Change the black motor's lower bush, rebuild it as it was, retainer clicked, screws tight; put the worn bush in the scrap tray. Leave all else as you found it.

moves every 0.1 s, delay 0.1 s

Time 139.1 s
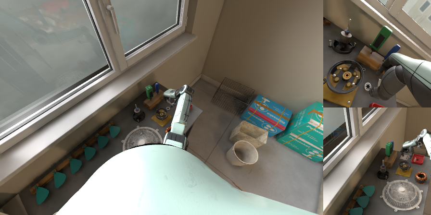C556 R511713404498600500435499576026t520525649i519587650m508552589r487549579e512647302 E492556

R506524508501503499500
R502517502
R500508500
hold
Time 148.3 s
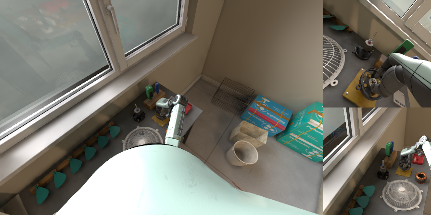C556 R497713383499600501424498565006t520537648i522573650m507552589r487548580e504659283 E492556

Rt500503500i500496500
Rt500503500i500496500
Rt499503500i500496500
Rt499503500i500496500
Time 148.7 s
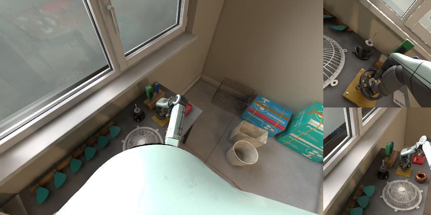C556 R497713383499600501424498565001t520541648i522568650m507552589r487548580e504659283 E492556

Rt500503500i501495500
Rt500504500i500495500
Ri500496500
Rt500504501
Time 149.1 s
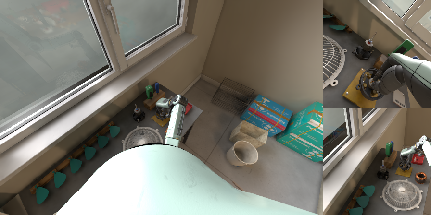C556 R497713383499600501424498565000t519545648i522563651m507552589r487548580e504659283 E492556

Rt500504501
Rt500505500i500499500
Rt500504499i500496499
Rm501500499r500500499
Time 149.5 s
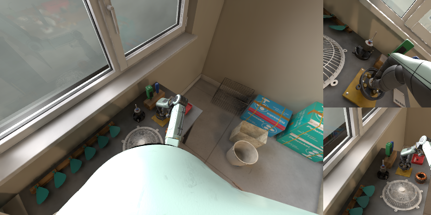C556 R497713383499600501424498565000t519547649i522563650m508552589r487548579e504659283 E492556

Ri500497499
R500501501t501504499i501496499m500500498r500500498
R499503502t501505499m500500497r500500497
R499506501t501505498m500500497r500500497
R500509500t500504499i500496499m500500497r500501497
R500510500i500496499m500500499r500500499
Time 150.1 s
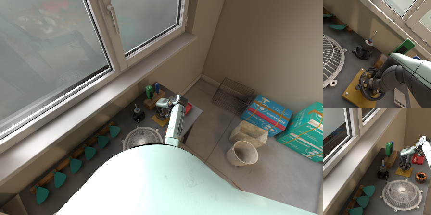C556 R497715384499600501424498565000t520548649i523563651m508552586r487549576e504659284 E492556

R500514500t501510497i502490497m500500499r500500499
R500515500i502490497m500500498r500500498
Rt501512496i502489496m500500497r500501497
Rt500510497i501490497m500500496r500501497
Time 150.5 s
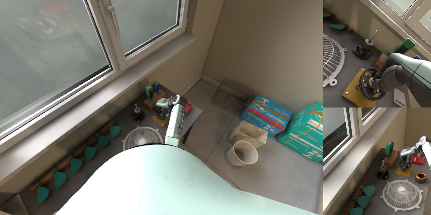C556 R497715385499600502424498565000t520548649i523562650m508553583r487549574e504659285 E492556

Rt499506498i500495498
Rt499505499i500497499m500500502r500500502
Rt501517494i503484494m500500501r500500501
Rm500501498r500501498
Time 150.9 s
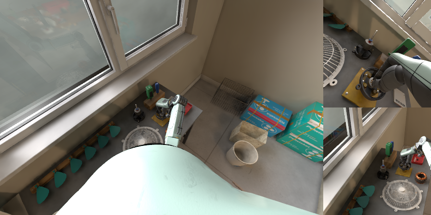C556 R497715385499600501424499565000t520548649i523563650m508552582r487550573e504659285 E492556

Rm500500496
R499512499
R498499499t499511496i499488495m500499501r500499501
R498482500t499501498i498499498m500500507r500498505
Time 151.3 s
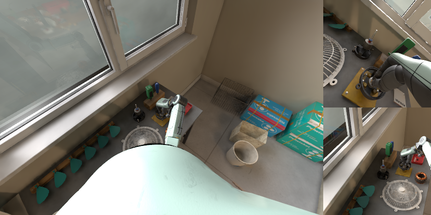C556 R497715384499600501424499565000t520549649i525562651m508553579r487551570e504659284 E492556

R500470501t499493500i498509500m500500510r500498508
R501470499t500492500i498510500r500499507
R501482498m500500505r500500505
R500494500m500500502r500500502
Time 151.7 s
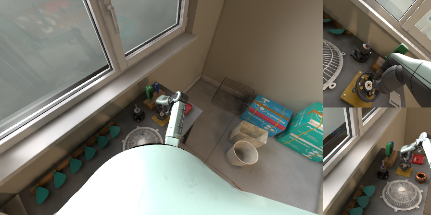C556 R497704384499600502424498565000t519543648i522570650m508552588r487548578e504659284 E492556

hold
hold
hold
hold
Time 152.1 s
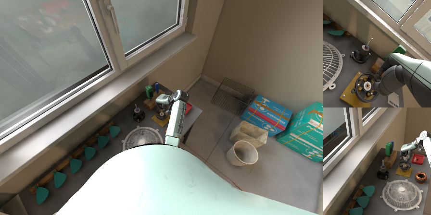C556 R497704383499600501424498565002t520541648i521572650m508552590r487548580e504659284 E492556

hold
hold
Rt500495502i500507502m500500504
R500500500t499480503i500522503m499504522
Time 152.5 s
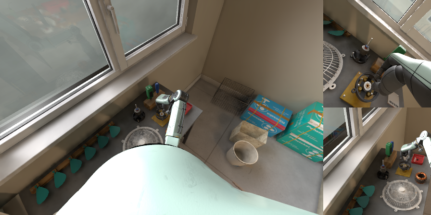C556 R497704383499600501424498565002t520541648i521572650m508552590r487548580e504659284 E492556

Rt500463502i503536502m498528548
Rt500456498i508540498m499557552
Rt501465496i508531496m501567535
Ri506517496m502539511
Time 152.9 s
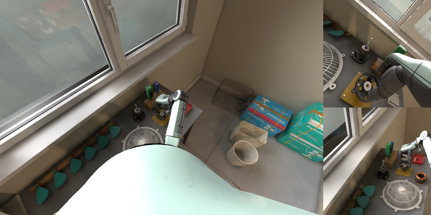C556 R497704384499600501424498565084t519499650i526614652m506592646r487548580e504659284 E492556

Rt500493498i503507498m502521500
Rm501508499
hold
R498499500t500505501i500496501m500497500
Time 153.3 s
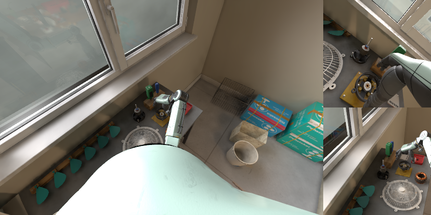C556 R497704384499600501424498565115t520487647i531626649m508625650r487548580e504659284 E492556

R486495501500503500500t500509501i500492501m500492500
R470489502500505500500t500512501i500489501m500490500
R458485503500507500500t500511500i500490500m500490500
R452483504500508500500t500511500i500490500m500489500
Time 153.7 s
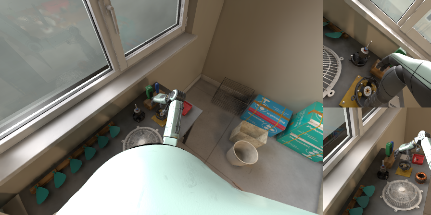C556 R488700384499600501428498569098t520498649i531615650m508616650r487548580e500660282 E492556

R450482503499509500500t500510500i500490500m500489500
R450482503499509500500t500511500i500490500m500489500
R450482504500508500500t500506500i500489500m500490500
R452482504500508500500t500504500i500496500m500495500
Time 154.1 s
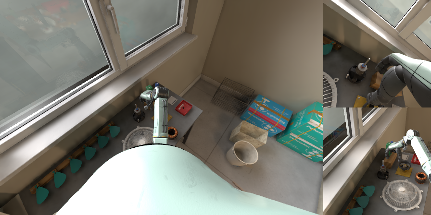C556 R466693386500600500438500578072t520511649i531602650m508602650r487548580e492660283 E492556

R461486502500507500500t500503500i500496500m500496500
R471489502500505500500i500499500m500499500
R485494501t500510499i500495499m500495499r500500498
R496498500t500501500i500499500m500499500r499500500
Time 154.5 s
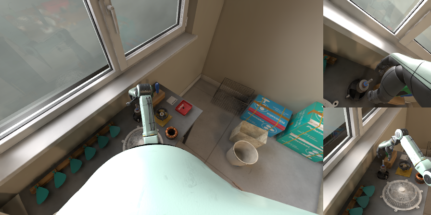C556 R451687387500600500446500584063t520515649i531597650m508597650r487548580e487658285 E492556

Rr500500501
Rr500500501
hold
hold
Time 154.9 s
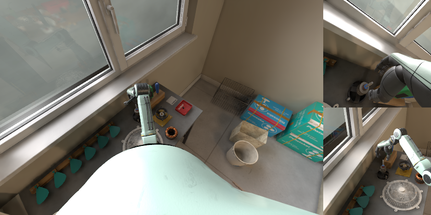C556 R450687387500600500445500584062t520516649i531597650m508596650r486548580e487658285 E492556

R500514501
R500527501
R500533500
R500533500
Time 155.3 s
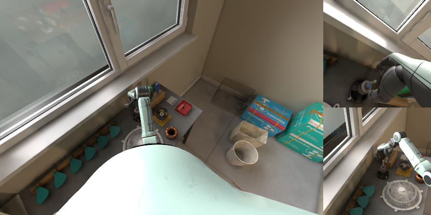C556 R450696387500600499445501584062t520515649i531597650m508596650r486548580e487659283 E492556

R500533499
R500532499
R500528499
R500522499
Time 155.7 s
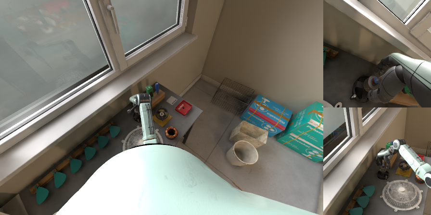C556 R450710387500600499445501584062t520515649i531597650m508596650r486548580e488660281 E492556

R500512500
R500504500
hold
hold
hold
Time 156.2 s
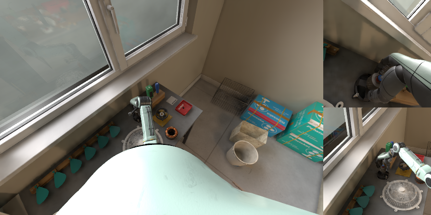C556 R450713387500600500445500584062t520515649i531597650m508596650r486548580e488660280 E492556

Rt500504500i500496500m500497500
Rt500508500i500493500m500493500
Rt500511500i500490500m500490500
Rt500511500i500490500m500489500
Rt500503500i500494500m500495500
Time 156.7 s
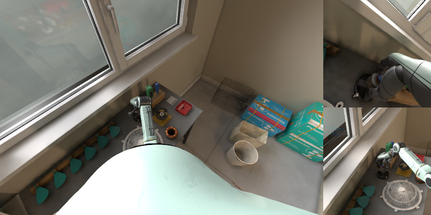C556 R450713387500600500445500584043t520525649i531587650m508587650r486548580e488660280 E492556

Rt500499500i500498500m500499500
Rt500507499i500496499m500497499r500500499
Rt501515497i499493498m500494498r500500496
Rt501520495i499491497m500492497
Ri499491498r500500496
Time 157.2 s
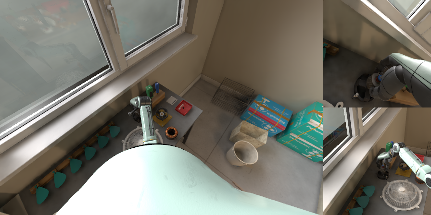C556 R450713387500600500445500584040t520526649i531585650m508585650r486549576e488660280 E492556

Rt502519496i499489498m499490497r500500497
Rr500500497
Rr500501497
Rr500501497
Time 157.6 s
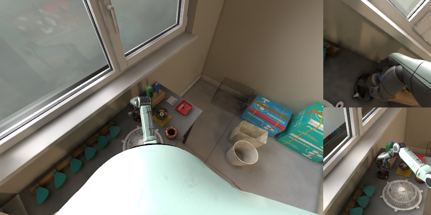C556 R450713387500600500445500584040t520526648i531585650m508585649r486549573e488661280 E492556

hold
R500493500r500501497
R500482500
R500471501
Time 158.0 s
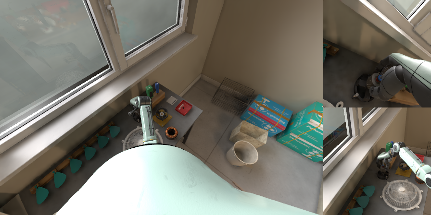C556 R450710386500600500445500584040t520526648i531585650m507585649r486550569e488660280 E492556

R500464500r500501498
R509465499
R524471498500498500500
R537479497500497500500
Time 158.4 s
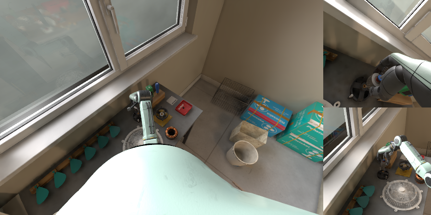C556 R455697386500600500444500583040t520526648i531585650m507585649r486551567e489660281 E492556

R544485497500496500500
R546490497499496500500
R546492496499496500500
R546492496500496500500
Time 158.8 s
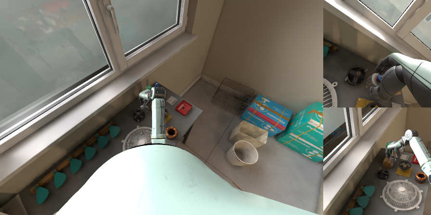C556 R474692385500600500440500580040t520526648i531585650m507585649r486551567e495660281 E492556

R547492497500496500500
R544496497499496499500
R540503497499496499500
R528509497
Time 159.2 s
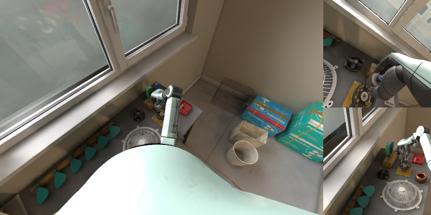C556 R493692383500600500435500576040t520526648i531585650m507585649r486551567e502659283 E492556

R513511499
R502509499
Rt500520496m501491498
R499500499
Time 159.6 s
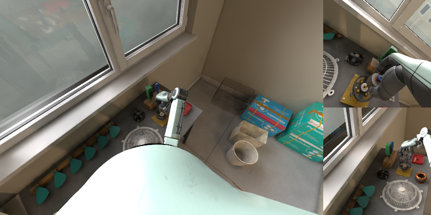C556 R497696383500600500434500575040t520526649i531585650m508585650r486551567e503660282 E492556

hold
hold
hold
R499499500
R499501500
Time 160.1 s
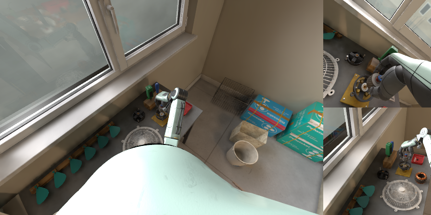C556 R497696383500600500434500575040t519526649i531585650m509585650r486551567e503660282 E492556

R500503499
R500504499
R500504500
R500504500
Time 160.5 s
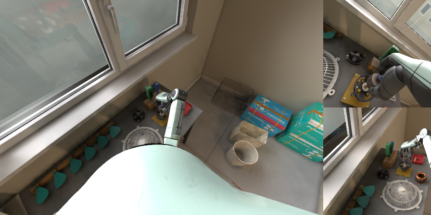C556 R497698383500600500434500575040t519526649i531585650m509585650r486551567e503660281 E492556

R500504499
R500504499t502519496m499490497
R500504500
R500503500
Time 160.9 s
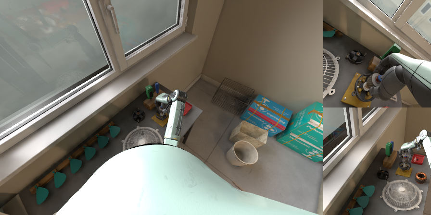C556 R497700383500600500434500576040t519526649i531585650m508585650r486551567e503660281 E492556

R500506499
R500508499
R500499501500500500500
R500491501
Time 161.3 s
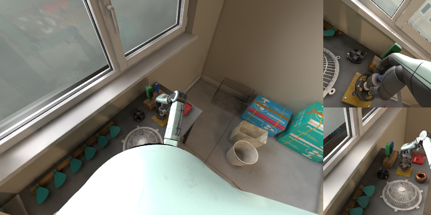C556 R497703383500600500434500575040t520526649i531585650m508585650r486551567e503660281 E492556

hold
hold
R500498500
hold
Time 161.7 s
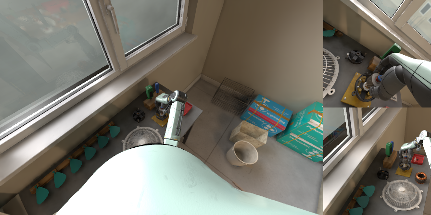C556 R497701383500600500434500576040t520526649i531585650m508585650r486551567e503660281 E492556

hold
R500500499
R500502499
R500504499
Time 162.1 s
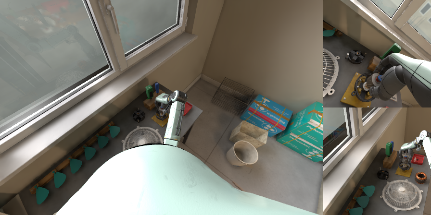C556 R497701383500600500434500576040t520526649i531585650m508585650r486551567e503660280 E492556

R500504500
R500504500
R500504500
R500504499
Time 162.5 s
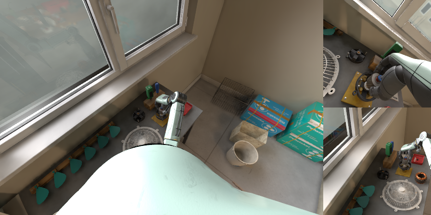C556 R497704383500600500434500575040t520526649i531585650m508585650r486551567e503660280 E492556

R500503499
R500503500
R500504500
R500504500
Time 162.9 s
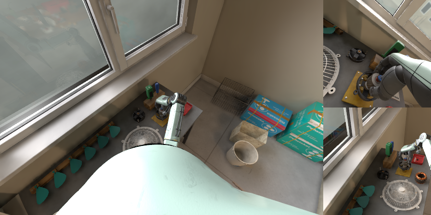C556 R497706383500600500434500576040t520526649i531585650m508585650r486551567e502660280 E492556

R500504499
R499504499
R499504500
R500503500
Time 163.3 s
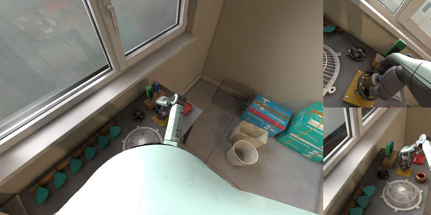C556 R497709383500600500434500575040t520526649i531585650m508585650r486551567e502661279 E492556

hold
hold
R500500499t502518496i498490498m501491497
Rt501508499i499496500m500496499
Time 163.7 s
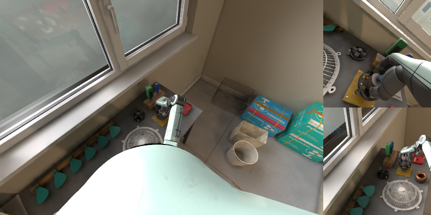C556 R497710383500600500434500576040t520526649i531585650m508585650r486551567e502661279 E492556

Rt500499500i501500500m499500500
Ri500501500m499501500
Rm500501500
Rt500499500i500501500m500501500
Rt500498500i500502500m500502500
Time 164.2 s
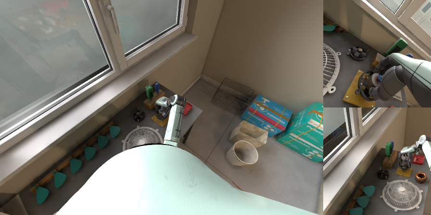C556 R497710383500600500434500576044t520524649i531587650m507587650r486551567e502661279 E492556

Rt500495500i500506500m500506500r500499502
Rt500493500i499509500m501509500r500498506
Rt500491500i499510500m501510500r500499506
Rt500490500i500510500m501510500r500499507
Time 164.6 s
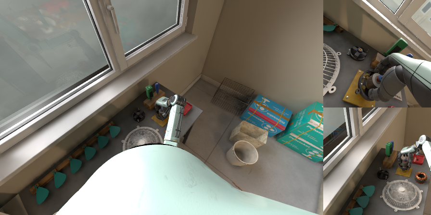C556 R497710383500600500434500576060t520517649i531596650m508596650r486549572e502661279 E492556

Rt500489500i500510500m500510500r500499506
Rt500489500i500510500m500511500r500499505
Rt500489500i500511500m500511500
Rt500489499i500511499m500511499r500500502
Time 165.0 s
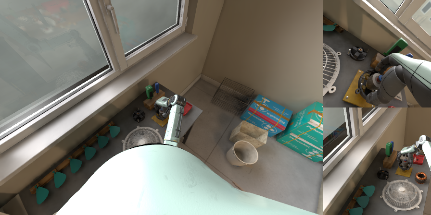C556 R497710383500600500434500576087t520503649i531609651m508609651r486548579e502661279 E492556

Rt500489499i500510499m500510499
Rt500493500
hold
hold
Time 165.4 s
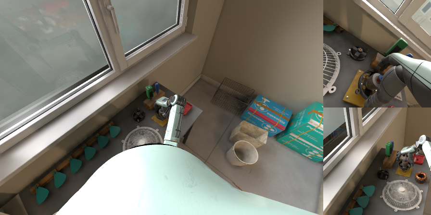C556 R497710383500600500434500576107t520492649i531619650m508619650r486548580e502661279 E492556

hold
hold
R500489500
R500475500
R500470500
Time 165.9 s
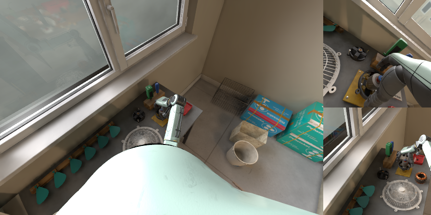C556 R497706383500600500435500576107t520493649i531619650m508619650r486548580e502660280 E492556

R500474500
R500483501
R500493501
hold
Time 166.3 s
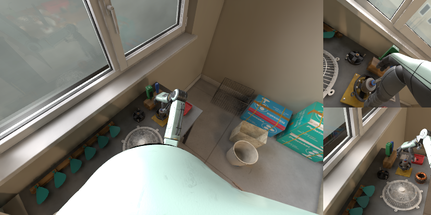C556 R497697383500600501434500576107t520493649i531619650m508619650r486548580e503660282 E492556

hold
hold
R500490500
R500480500
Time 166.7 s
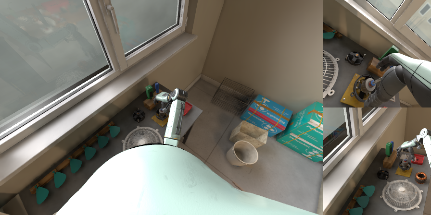C556 R497695383500600500434500576107t520493649i531619650m508619650r486548580e503660282 E492556

R500474500
R500474497
R498486481500498500500
R497503463499496500500
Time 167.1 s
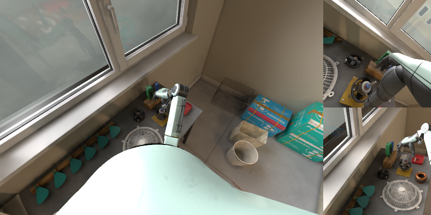C556 R497686379500600501434500575107t520493649i531619650m508619650r486548580e503660281 E492556

R499518455499496500500
R504526455500496500500
R513530458499495500500
R523531463499495500500
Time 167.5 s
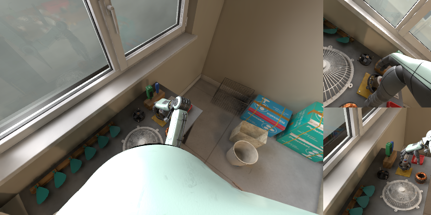C556 R499696361500600501429500570107t520493649i531619650m508619650r486548580e501665264 E492556

R530530468499496500500
R532528472499496500500
R528522479499497500500
R521516485499498500500
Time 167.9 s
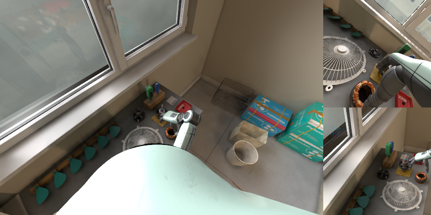C556 R512707348499600501425499566107t520493649i531619650m508619650r486548580e500666256 E492556

R511508493
hold
hold
hold
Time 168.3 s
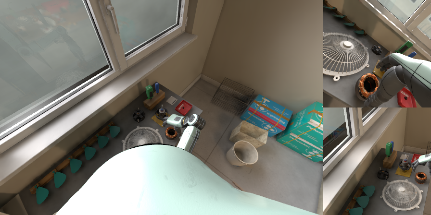C556 R514709346499600500424500565107t520493649i531619650m508619650r486548580e501666256 E492556

hold
R500510501
R500520502
R499525501
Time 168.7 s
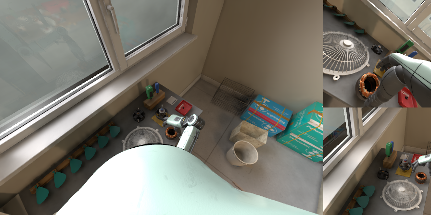C556 R514714347500600500424500565107t520493649i531619650m508619650r486548580e501666256 E492556

R500525500
R500522499
R500517500
R500510500
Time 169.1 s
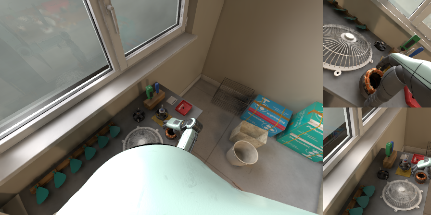C556 R514723347499600500424500565107t520493649i531619650m508619650r486548580e500666255 E492556

hold
hold
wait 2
Rt500503500i500495500m500496500
Rt500507500i500492500m500492500
